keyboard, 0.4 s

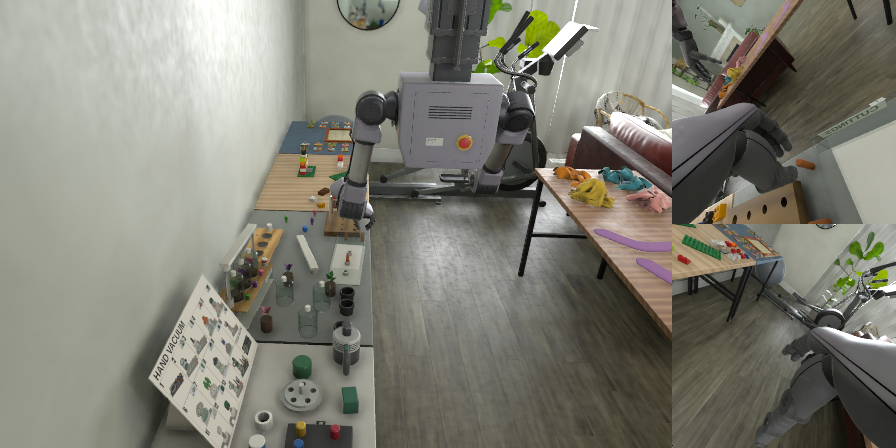R 619 889 2127, 0 100 0, 5 0 100, 96, tips 15 -12 123, 26 105 124, 5 106 125, -16 106 122, -40 102 103. L 129 1019 1926, -2 98 21, -99 0 -12, 21, tips 15 -29 124, 22 -65 125, 5 -65 125, -11 -40 66, -27 -38 59. Base. Camera 1092, 1 46 89, 100 -1 0

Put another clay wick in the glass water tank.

L> d1 f21 s1 x1
